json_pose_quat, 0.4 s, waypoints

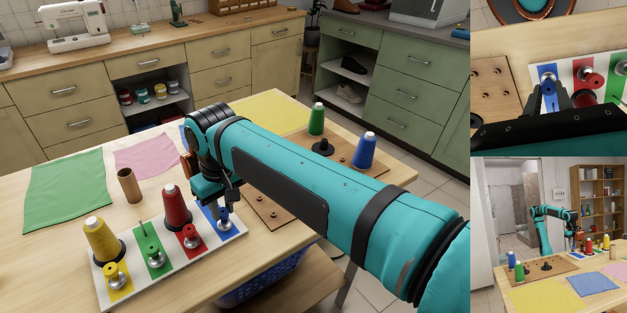R 411 -51 75, 0 0 -100, 17 99 0, 27. Camera 68 211 579, 58 -53 -63, -71 -71 -6
{"arm": {"position": [0.411, -0.051, 0.075], "rotation": [0.001, 0.083, 0.997, 0.000], "gripper": 0.027}}

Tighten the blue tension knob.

{"arm": {"rotation": [0.000, 0.546, 0.838, -0.001], "gripper": 0.017}}
